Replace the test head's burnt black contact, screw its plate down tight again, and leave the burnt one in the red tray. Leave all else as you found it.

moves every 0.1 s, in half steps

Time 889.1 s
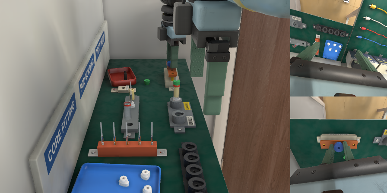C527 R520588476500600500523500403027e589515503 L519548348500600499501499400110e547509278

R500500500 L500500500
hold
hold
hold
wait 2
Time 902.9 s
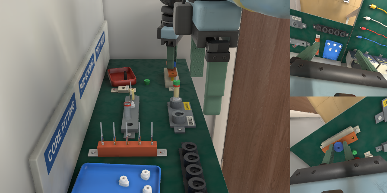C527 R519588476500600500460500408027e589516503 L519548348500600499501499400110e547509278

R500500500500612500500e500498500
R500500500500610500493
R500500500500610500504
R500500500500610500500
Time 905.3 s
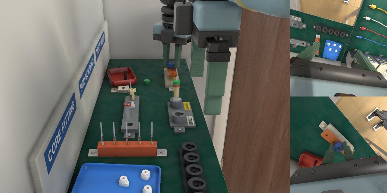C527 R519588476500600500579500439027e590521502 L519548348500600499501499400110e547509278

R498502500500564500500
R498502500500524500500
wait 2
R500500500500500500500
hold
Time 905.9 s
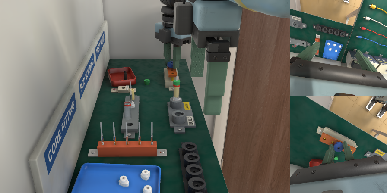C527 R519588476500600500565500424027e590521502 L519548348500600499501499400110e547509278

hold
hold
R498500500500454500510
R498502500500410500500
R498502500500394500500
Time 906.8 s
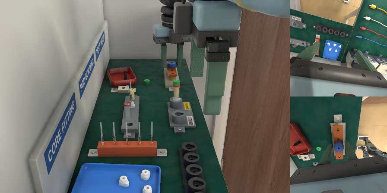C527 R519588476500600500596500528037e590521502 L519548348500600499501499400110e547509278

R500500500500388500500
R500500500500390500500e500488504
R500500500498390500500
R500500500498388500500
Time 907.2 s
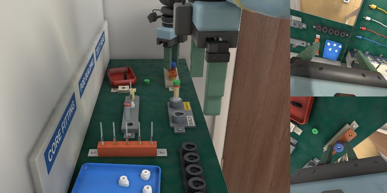C527 R519589476500600500544500590037e589519503 L519548348500600499501499400110e547509278

R500500502500388502500
R502500500500390502500
R502500500500390500500
R500500500500388500500
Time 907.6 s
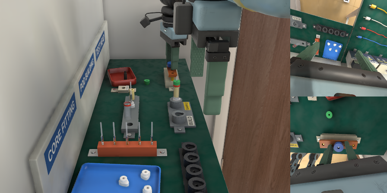C527 R519588476500600500464500593037e590519503 L519548348500600499501499400110e547509278

R500500500500388500500
R500500500500390500500
R500500500500390500500
R500500500500388500500e498490500
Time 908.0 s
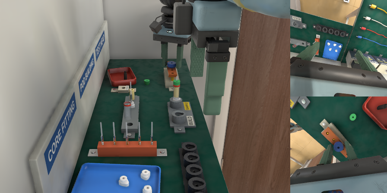C527 R519589476500600500407500536037e589518503 L519548348500600499501499400110e547509278

R500500498500390500500
R500500500500390500500
R500502500500388500500
R500498500500388500500
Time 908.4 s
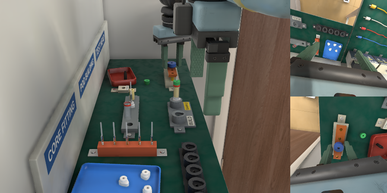C527 R519589476500600500410500456037e589517503 L519548348500600499501499400110e547509278

R500500500500388500500
R500500500500390500500
R500500500500390500500
R500500500500390500500
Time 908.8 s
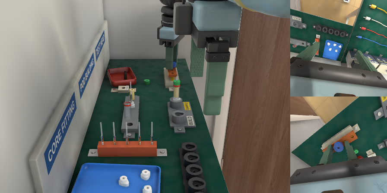C527 R519588476500600500472500404037e589517503 L519548348500600499501499400110e547509278

R500500500500394500500e498490502
R500500500500430500500
R500500500500474500500
R500500500500496500500
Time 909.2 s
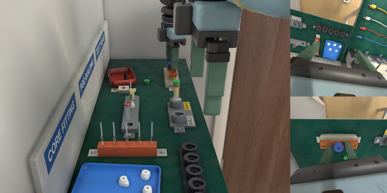C527 R519589476500600500523500403037e589515503 L519548348500600499501499400110e547509278

hold
R500500500500506500463
R500500500500542500500
R500500500500584500500
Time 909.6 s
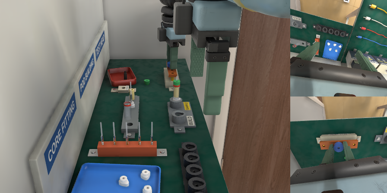C527 R519589476500600500511500401027e589516503 L519548348500600499501499400110e547509278

R500500500500606500500
R500500500500610500500
R500500500500610500500
R500500500500612500500
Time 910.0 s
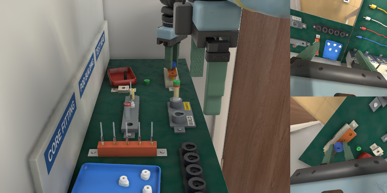C527 R519589476500600500437500423027e589517503 L519548348500600499501499400110e547509278

R500500500500614500500
R500500500500610500500
R500500500500500500500
hold
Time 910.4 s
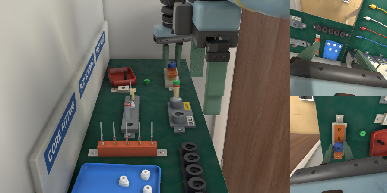C527 R519589476500600500407500464027e589518503 L519548348500600499501499400110e547509278

hold
hold
hold
R500500500500498500540
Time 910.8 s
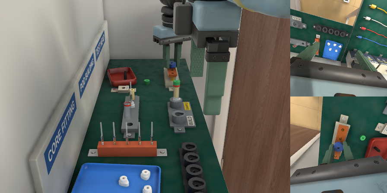C527 R519589476500600500410500456028e589518503 L519548348500600499501499400110e547509278

R500498500500498500540
R500494500500498500534
R500478500
R500460500
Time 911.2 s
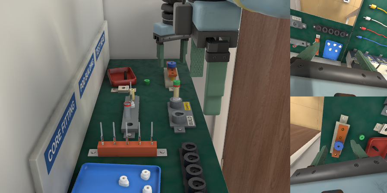C527 R519585476500600500411500455070e590517503 L519548348500600499501499400110e547509278

R500440500
R500430500
R500438500
R500452500
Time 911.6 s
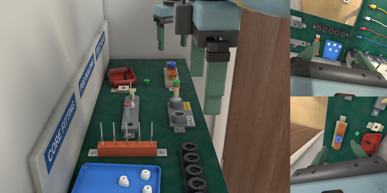C527 R519572476500600500411500455070e590513505 L519548348500600499501499400110e547509278

R500474500
R500492500
R500500500
hold
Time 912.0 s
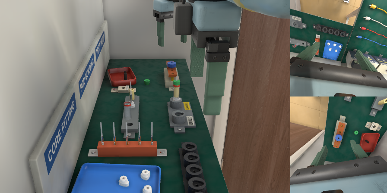C527 R519570476500600500411500455070e590512505 L519548348500600499501499400110e547509278

hold
hold
hold
hold
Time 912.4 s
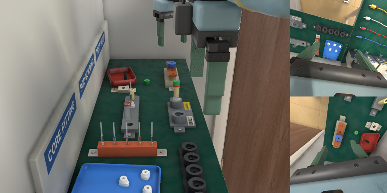C527 R519570476500600500411500455070e590512505 L519548348500600499501499400110e547509278

done
